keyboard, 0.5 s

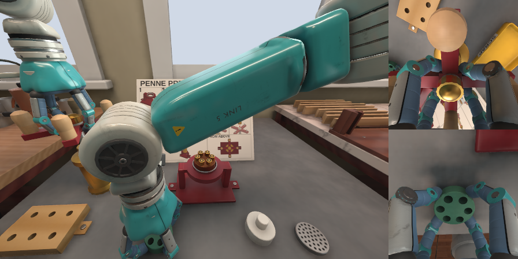R -69 289 124, 1 100 1, 72 0 -70, 44, tips 0 -28 122, 30 0 123, 0 29 122, -27 0 122. L -257 127 254, 1 100 0, -97 1 22, 29, tips 0 19 122, 23 0 122, 0 -23 122, -19 0 122. Base. Head 0 28. Camera 308, 0 47 88, 100 0 0

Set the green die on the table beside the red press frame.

R> f5 x15 middle 0 0 -1 L> x15
